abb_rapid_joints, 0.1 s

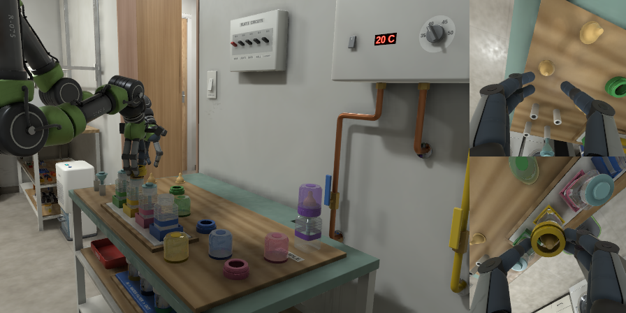R joints -32 -7 116 12 -71 162, 403 3 160, -1 -1 -100, -64 -77 2, 47, tips 0 -32 145, 12 33 147, -12 31 146. L joints 22 26 63 40 -94 83, 597 355 97, 0 0 -100, 25 -97 0, 40, tips 0 29 145, 12 -28 147, -12 -28 147. Torso joints 689. Base. Camera 11 -1039 400, 57 80 -18, 81 -58 2
T_ROB_R: MoveAbsJ [-31.8,-7.5,115.6,12.1,-70.7,161.6], vmax, fine, tool0;
T_ROB_R: g_MoveTo 46.9;
T_ROB_R: Set_thumb [0.0,-32.3,145.1];
T_ROB_R: Set_index [11.5,32.7,146.6];
T_ROB_R: Set_middle [-11.5,30.9,146.2];
T_ROB_L: MoveAbsJ [22.1,25.7,62.6,39.8,-93.8,83.1], vmax, fine, tool0;
T_ROB_L: g_MoveTo 40.2;
T_ROB_L: Set_thumb [0.0,29.4,145.4];
T_ROB_L: Set_index [11.5,-28.2,146.7];
T_ROB_L: Set_middle [-11.5,-27.6,146.9];
Set_torso [689.4];
Set_base [0.0,0.0,0.0];

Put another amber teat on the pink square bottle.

T_ROB_R: g_MoveTo 31.9;
T_ROB_R: Set_thumb [0.0,-25.0,143.4];
T_ROB_R: Set_index [11.5,25.6,145.5];
T_ROB_R: Set_middle [-11.5,26.2,145.4];
T_ROB_L: MoveAbsJ [22.5,26.7,59.0,39.5,-91.9,80.9], vmax, fine, tool0;
T_ROB_L: g_MoveTo 39.6;
T_ROB_L: Set_thumb [0.0,29.3,145.5];
T_ROB_L: Set_index [11.5,-28.5,146.7];
T_ROB_L: Set_middle [-11.5,-26.7,146.4];
